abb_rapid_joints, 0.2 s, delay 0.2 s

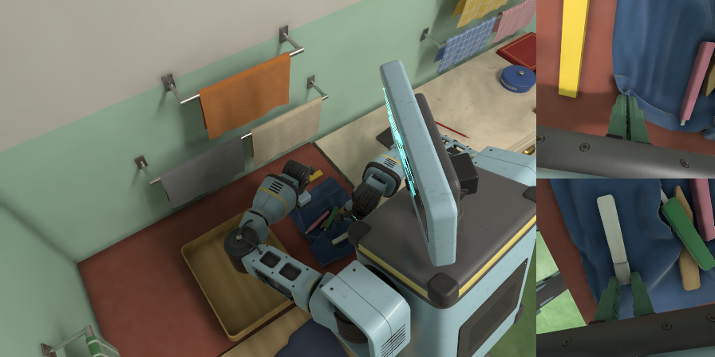R joints 83 24 -93 128 60 -95 20, 279 -54 31, 0 0 -100, 100 -10 0, 16. L joints 93 19 -88 91 -108 86 -21, 477 51 32, -1 0 -100, -100 5 1, 2. Torso joints 444. Base. Camera -16 511 1220, 45 -32 -83, -61 -79 -3
T_ROB_R: MoveAbsJ [83.1,23.8,-92.6,128.5,60.3,-95.3,19.5], vmax, fine, tool0;
T_ROB_R: g_MoveTo 15.9;
T_ROB_L: MoveAbsJ [92.7,19.2,-88.2,90.7,-107.7,85.7,-21.3], vmax, fine, tool0;
T_ROB_L: g_MoveTo 1.9;
Set_torso [444.4];
Set_base [0.0,0.0,0.0];

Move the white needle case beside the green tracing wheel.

T_ROB_R: MoveAbsJ [83.0,24.0,-92.8,128.6,60.1,-95.2,19.5], vmax, fine, tool0;
T_ROB_R: g_MoveTo 8.8;
T_ROB_L: g_MoveTo 2.6;
Set_base [0.2,0.1,0.0];
